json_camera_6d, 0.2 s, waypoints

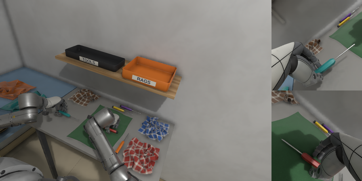R -154 231 924, -13 81 57, 31 -51 80, 34, tips 14 25 134, 25 75 136, 6 75 135, -12 76 131. L -453 133 935, -4 70 71, -47 62 -63, 13, tips 16 -37 134, 24 -66 135, 6 -65 135, -12 -63 131. Base. Camera 752, 13 -81 -57
{"right": {"position": [-0.154, 0.231, 0.924], "rotation": [-0.943, -0.276, 0.184, 0.307, -0.512, 0.803], "gripper": 0.034, "thumb": [0.014, 0.025, 0.134], "index": [0.025, 0.075, 0.136], "middle": [0.006, 0.075, 0.135], "ring": [-0.012, 0.076, 0.131]}, "left": {"position": [-0.453, 0.133, 0.935], "rotation": [0.884, 0.356, -0.303, -0.467, 0.621, -0.630], "gripper": 0.013, "thumb": [0.016, -0.037, 0.134], "index": [0.024, -0.066, 0.135], "middle": [0.006, -0.065, 0.135], "ring": [-0.012, -0.063, 0.131]}, "base": [0.000, 0.000, 0.000]}

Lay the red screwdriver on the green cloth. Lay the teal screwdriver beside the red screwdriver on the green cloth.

{"right": {"position": [-0.152, 0.225, 0.920], "rotation": [-0.943, -0.276, 0.184, 0.307, -0.512, 0.802], "gripper": 0.034, "thumb": [0.015, 0.025, 0.134], "index": [0.025, 0.075, 0.136], "middle": [0.006, 0.075, 0.135], "ring": [-0.012, 0.076, 0.131]}, "left": {"position": [-0.453, 0.133, 0.934], "rotation": [0.884, 0.356, -0.303, -0.467, 0.621, -0.630], "gripper": 0.000, "thumb": [0.013, -0.057, 0.126], "index": [0.023, -0.054, 0.131], "middle": [0.006, -0.059, 0.132], "ring": [-0.011, -0.059, 0.130]}, "base": [0.000, 0.000, 0.000]}
